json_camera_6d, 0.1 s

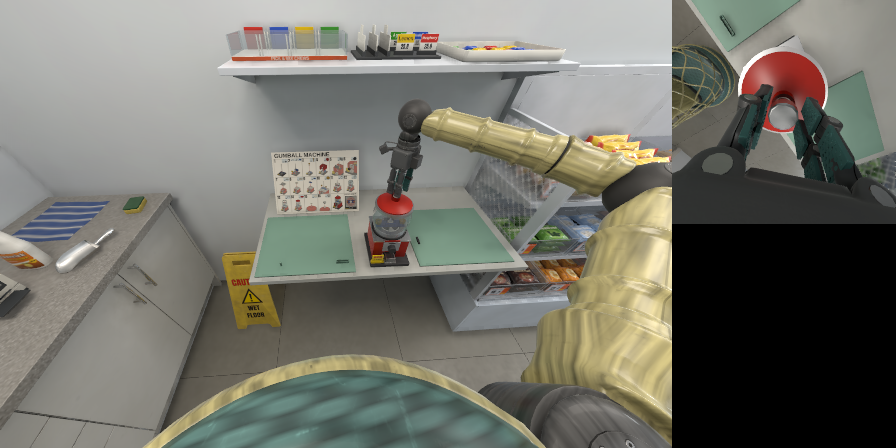R 214 -125 769, 0 72 70, 68 -51 53, 38. Base. Head -14 44. Camera 763, 0 -72 -70
{"arm": {"position": [0.214, -0.125, 0.769], "rotation": [-0.733, -0.472, 0.489, 0.680, -0.511, 0.527], "gripper": 0.038}, "base": [0.000, 0.000, 0.000], "head": [-0.242, 0.768]}

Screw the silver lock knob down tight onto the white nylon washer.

{"arm": {"position": [0.215, -0.128, 0.771], "rotation": [-0.745, -0.464, 0.480, 0.667, -0.518, 0.535], "gripper": 0.038}, "base": [0.000, 0.000, 0.000], "head": [-0.242, 0.768]}
